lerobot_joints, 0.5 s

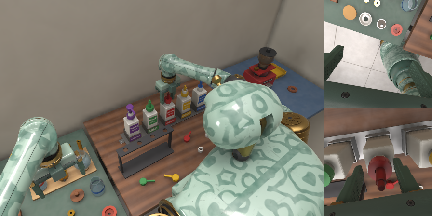R joints 82 27 -68 63 109 -117 73, 614 -234 163, 0 0 -100, -4 -100 0, 50. L joints 116 73 -88 120 152 -130 96, 388 339 329, 0 0 -100, -1 -100 0, 110. Torso joints 306. Base. Camera -65 345 993, 55 -44 -71, -61 -79 2
{"right_j1.pos": 81.7, "right_j2.pos": 27.4, "right_j3.pos": -67.7, "right_j4.pos": 62.9, "right_j5.pos": 109.5, "right_j6.pos": -117.1, "right_j7.pos": 72.9, "right_grip.pos": 45, "left_j1.pos": 116.2, "left_j2.pos": 73.1, "left_j3.pos": -88.1, "left_j4.pos": 120.5, "left_j5.pos": 151.7, "left_j6.pos": -130.2, "left_j7.pos": 95.9, "left_grip.pos": 100, "t1.pos": 306.4, "forward.pos": 0.0, "left.pos": 0.0, "turn_left.pos": 0.0}

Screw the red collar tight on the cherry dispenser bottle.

{"right_j1.pos": 78.5, "right_j2.pos": 25.8, "right_j3.pos": -60.6, "right_j4.pos": 62.5, "right_j5.pos": 106.8, "right_j6.pos": -122.2, "right_j7.pos": 7.0, "right_grip.pos": 45, "left_j1.pos": 116.2, "left_j2.pos": 73.1, "left_j3.pos": -88.1, "left_j4.pos": 120.5, "left_j5.pos": 151.7, "left_j6.pos": -130.2, "left_j7.pos": 95.9, "left_grip.pos": 100, "t1.pos": 306.4, "forward.pos": 0.0, "left.pos": 0.0, "turn_left.pos": 0.0}
